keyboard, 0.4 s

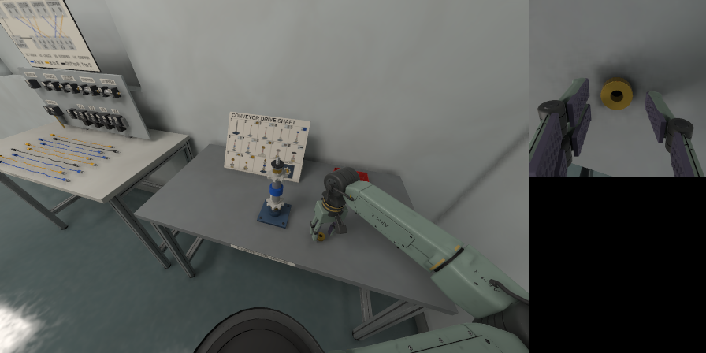R 209 566 359, 0 100 0, 99 0 13, 52. Base. Camera 604, 0 65 76, 100 0 0

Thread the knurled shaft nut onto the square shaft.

> f15 s1 x32
